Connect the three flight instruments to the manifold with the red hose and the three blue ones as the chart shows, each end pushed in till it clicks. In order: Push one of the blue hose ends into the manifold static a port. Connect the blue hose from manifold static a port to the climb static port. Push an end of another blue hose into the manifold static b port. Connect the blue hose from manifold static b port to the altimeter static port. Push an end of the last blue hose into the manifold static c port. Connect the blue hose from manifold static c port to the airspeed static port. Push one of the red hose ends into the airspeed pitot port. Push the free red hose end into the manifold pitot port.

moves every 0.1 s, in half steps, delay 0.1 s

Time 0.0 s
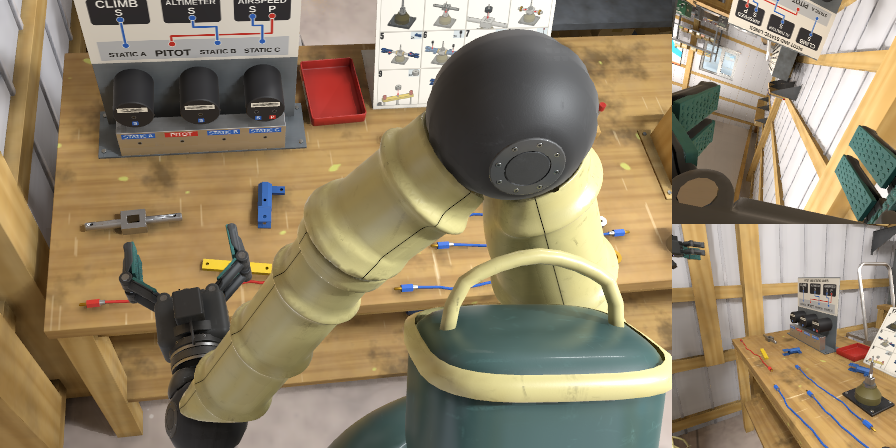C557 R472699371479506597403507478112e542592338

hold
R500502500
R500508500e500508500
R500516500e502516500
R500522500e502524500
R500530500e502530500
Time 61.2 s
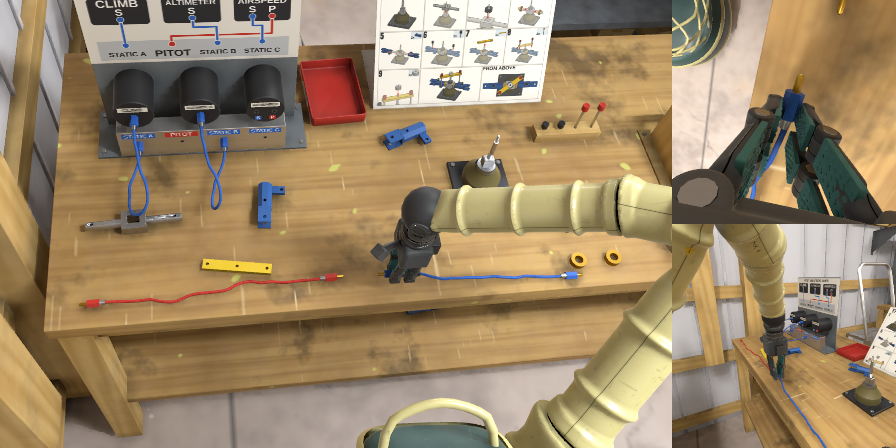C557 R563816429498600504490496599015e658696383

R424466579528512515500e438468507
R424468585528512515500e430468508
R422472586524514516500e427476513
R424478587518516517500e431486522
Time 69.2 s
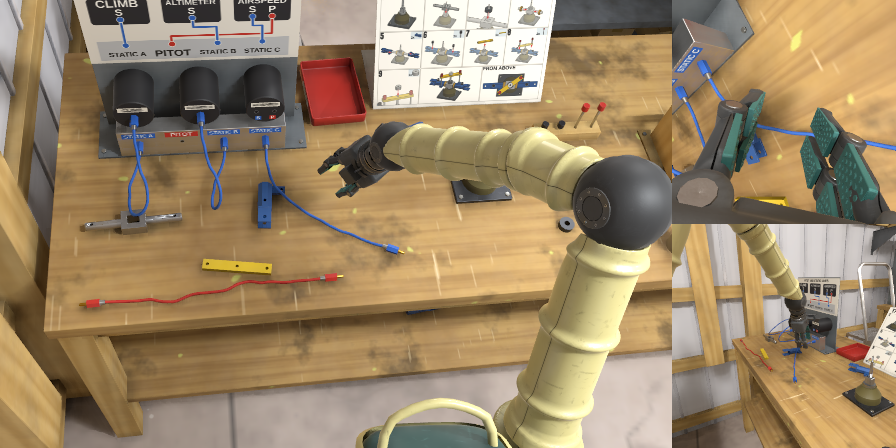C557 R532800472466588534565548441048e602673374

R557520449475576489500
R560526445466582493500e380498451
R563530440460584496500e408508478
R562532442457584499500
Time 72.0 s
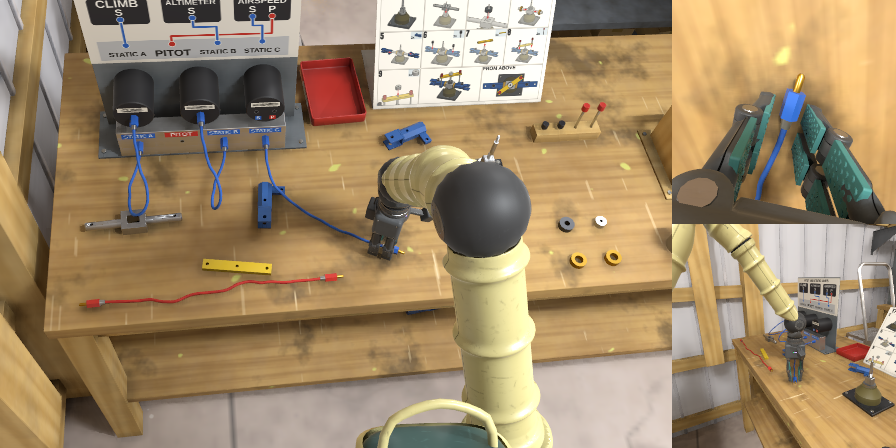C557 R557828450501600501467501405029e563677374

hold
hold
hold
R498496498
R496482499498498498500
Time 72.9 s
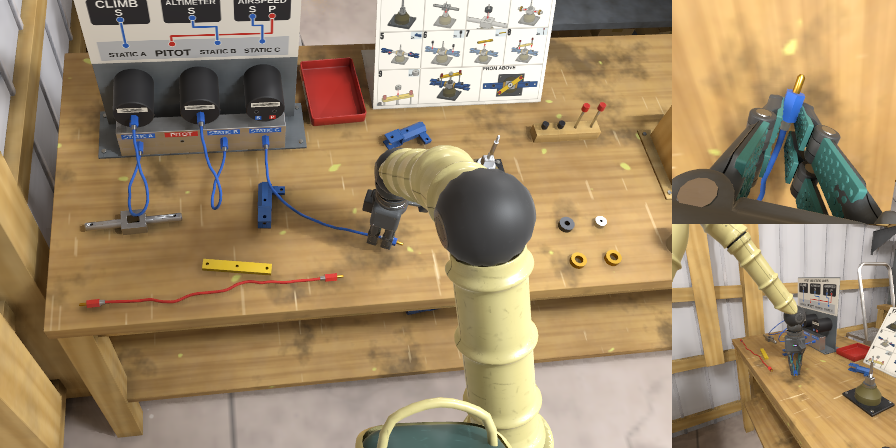C557 R555820452501600502473503404013e563674368

R426426540530432498500
R419428545536420499500
R416430546537414501500
R412434547535414503500
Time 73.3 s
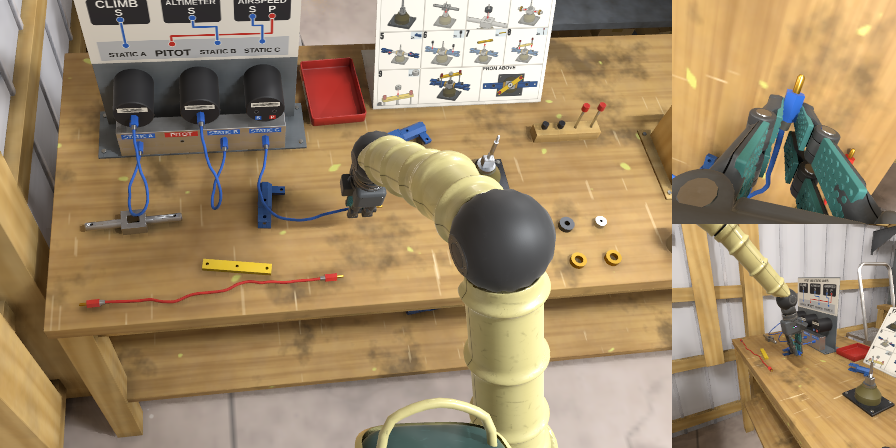C557 R542806458499598520513520403013e567669358

R412446547528414507500
R415460544518414510500e609516572
R417476544507414513500e597534594
R418486539499416515500e587552613
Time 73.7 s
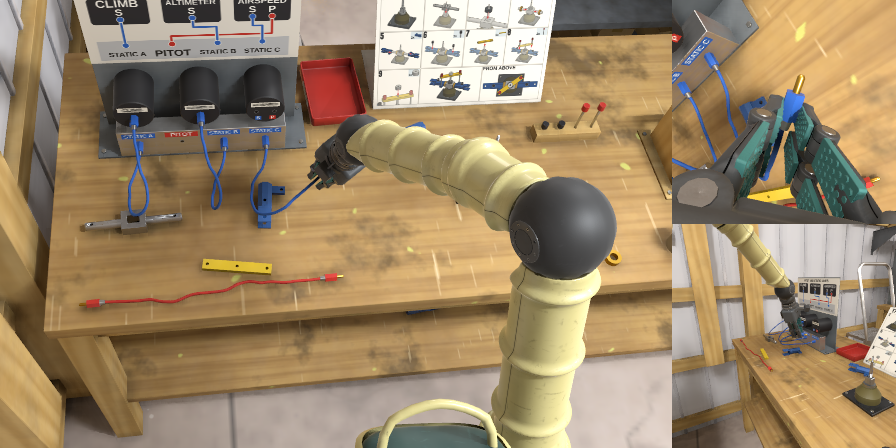C557 R523793468480592535567539436014e585669365

R419496541495420515500e582574632
R422504547491424516500e571598647
R432514555490436512500e543606638
R441524559494452509500e510598616
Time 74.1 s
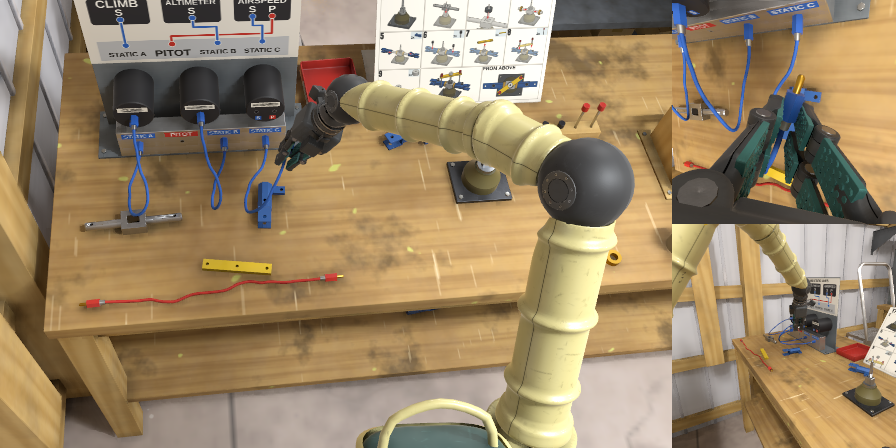C557 R503790478455589510588546490014e600683392

R452526557495470507500e487580584
R466528552
R479524539500496502500
R488514523
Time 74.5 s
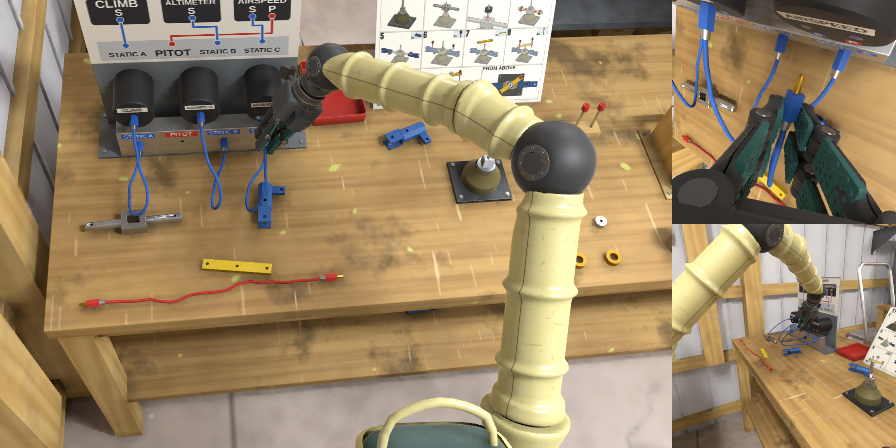C557 R493796490451587494586549510014e597700411

R496506509
R498500502500502502500
hold
hold
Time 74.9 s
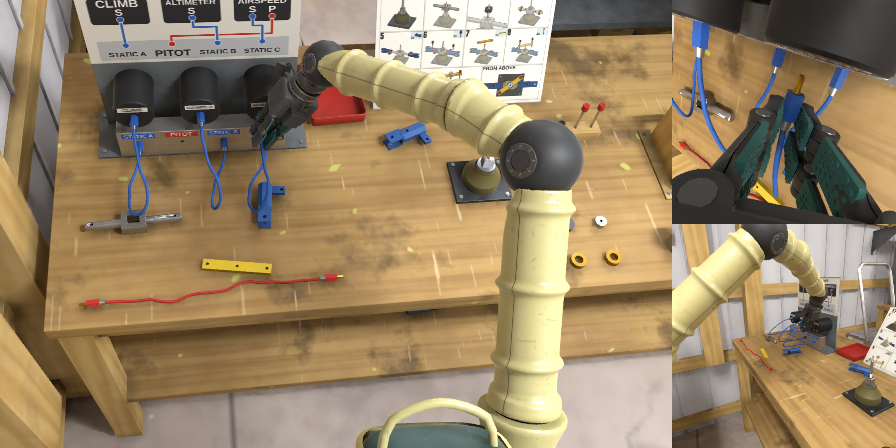C557 R492798493450587495586550511014e596703413

hold
R497496505
R496492511
R497490513
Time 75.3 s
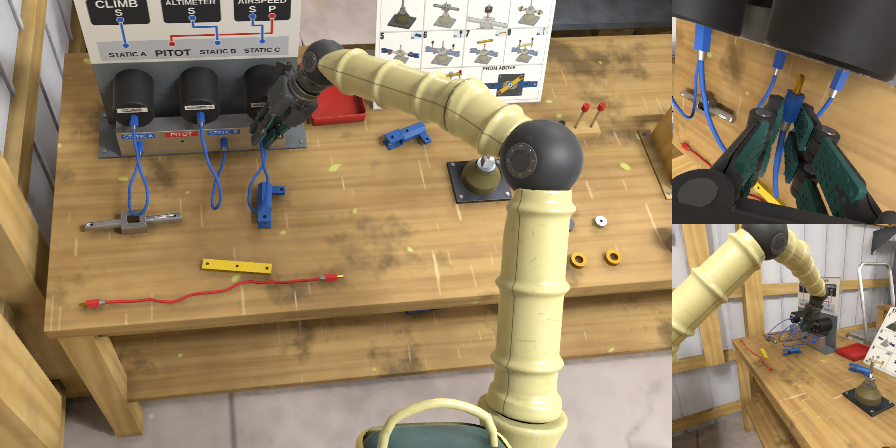C557 R491797494450586495586550511014e595703413

R496494511
R494498509
R493504507
R493508506
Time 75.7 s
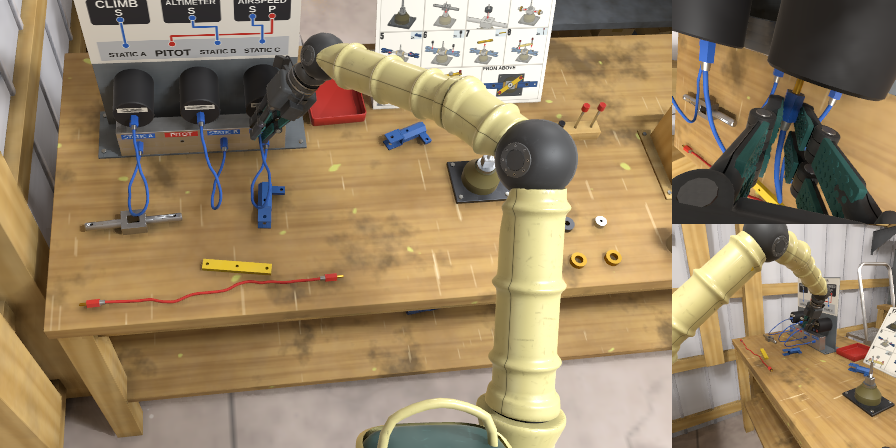C557 R490796497450587495586550511014e594704414

R491506506
R495502507
R498502511
hold
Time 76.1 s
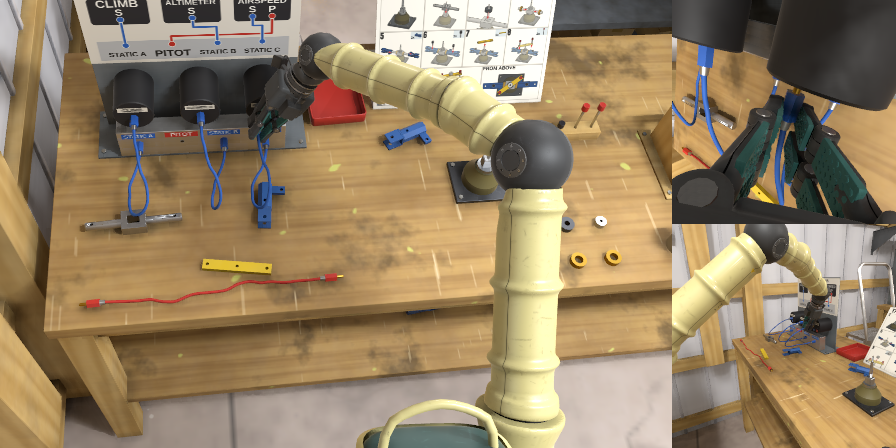C557 R490797498450587495586550511014e593705415

R499502504
hold
hold
R497500507
R498500511
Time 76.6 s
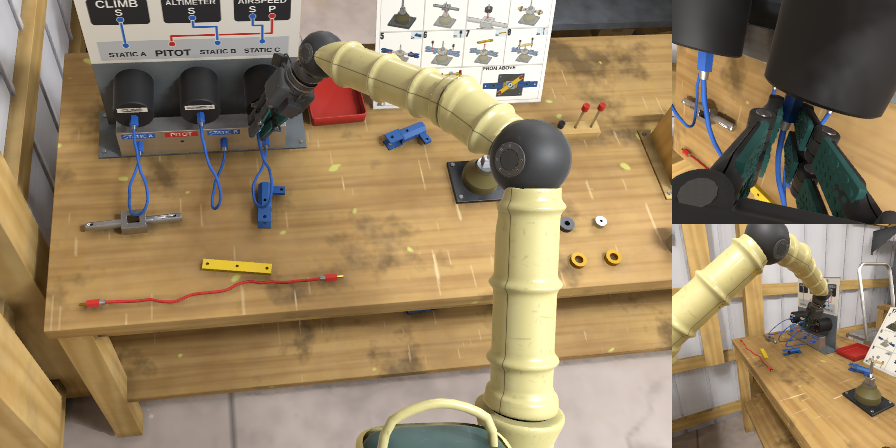C557 R490797499450586495586550511013e593706415

R497500517
R496500521
R496502519
hold
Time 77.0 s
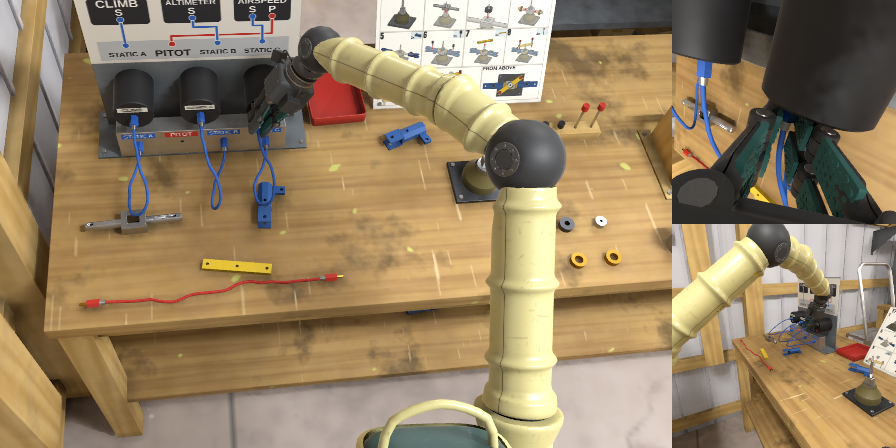C557 R489797500451587493586550511014e591708417

hold
R499500506
R500500500
R501500496
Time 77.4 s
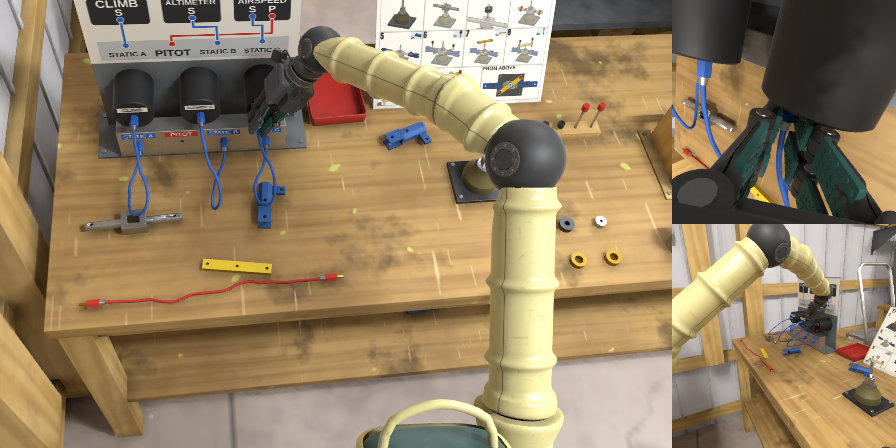C557 R489797500450587494586550511013e591708417

R501500494
hold
hold
R499500496
R500500498500500498515
